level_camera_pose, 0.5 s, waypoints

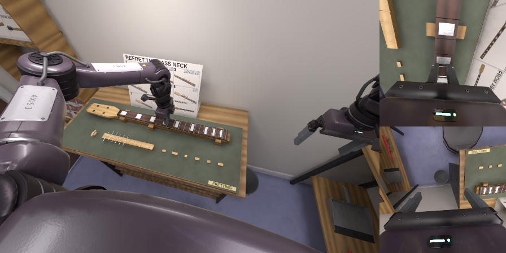R 379 376 198, 0 100 0, -96 0 27, 110. L -118 597 463, 0 100 1, 26 0 97, 20. Base. Head 16 54. Camera 679, 0 82 58, 100 0 0
R595594300500600500404500527110 L471649366500600501526500597020 B500500500 E500500

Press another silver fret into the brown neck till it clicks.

R594594299500600500404500527110 L449648356499600501526500597060
